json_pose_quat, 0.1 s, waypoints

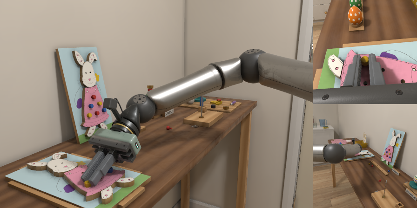R 563 231 838, 0 87 -49, 100 0 0, 12. Camera 160 632 1129, 50 -84 -23, -86 -51 -1
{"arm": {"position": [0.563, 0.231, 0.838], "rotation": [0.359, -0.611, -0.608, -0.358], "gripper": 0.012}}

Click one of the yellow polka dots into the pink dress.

{"arm": {"position": [0.563, 0.231, 0.831], "rotation": [0.354, -0.612, -0.611, -0.355], "gripper": 0.000}}
